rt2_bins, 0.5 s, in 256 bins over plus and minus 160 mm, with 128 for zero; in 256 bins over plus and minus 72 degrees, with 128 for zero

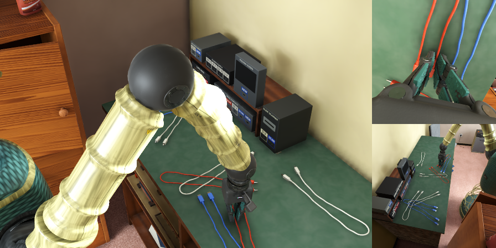R 605 -338 840, 7 10 -99, -80 60 0, 10. Base. Camera -83 -843 1862, 55 56 -62, 70 -72 -3

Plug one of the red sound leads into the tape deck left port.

0 128 128 142 128 128 128 254 128 128 128
